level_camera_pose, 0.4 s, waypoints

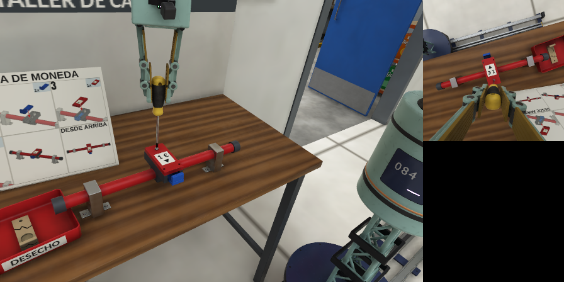R -95 311 666, 0 100 0, -98 0 -21, 32. Base. Camera 1420, 7 55 83, 99 -12 0
R476578416500600500402500479032 B500500500

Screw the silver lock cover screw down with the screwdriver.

R476578416500600500436500423000
